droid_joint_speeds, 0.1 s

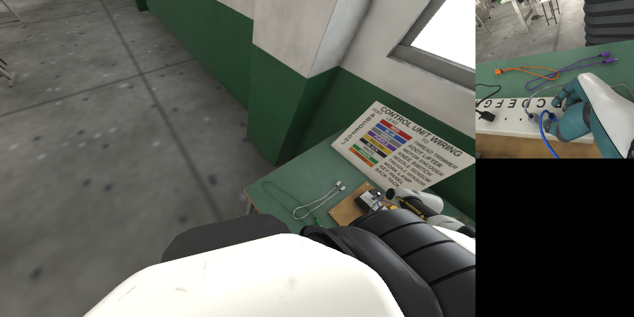R joints -28 59 56 75 -104 -118, -90 -630 103, -74 -22 -64, -19 98 -11, 14, tips 15 27 124, 15 68 125, 6 44 73, -10 40 65, -22 40 56. Torso joints 454. Base. Head -12 57. Camera 56 -22 783, 53 -11 -84, -21 -98 0

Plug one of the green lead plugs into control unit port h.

[-0.21, 0.19, 0.28, 0.30, 0.02, 0.20, 0.86, 0.000, 0.000, 0.000, 0.000, 0.000, 0.000, 0.000, 0.000, 0.000, 0.000, 0.000, 0.000, 0.000, 0.000, 0.000, 0.000, 0.000, 0.000, 0.00, 0.00, 0.00]
